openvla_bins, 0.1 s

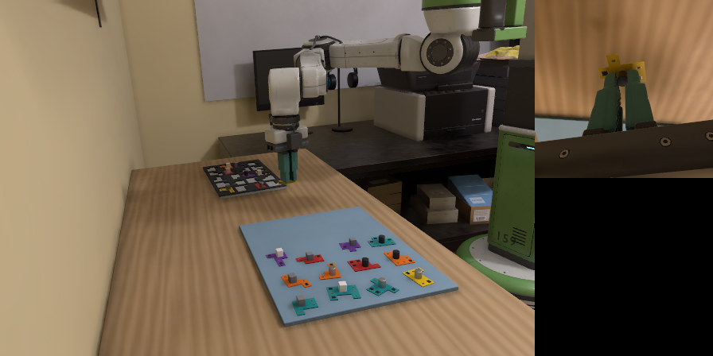R 53 -5 1070, 6 95 31, 87 -21 46, 11. Base. Camera 404, -6 -95 -32

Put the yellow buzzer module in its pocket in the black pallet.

116 124 141 130 149 135 19 128 128 128
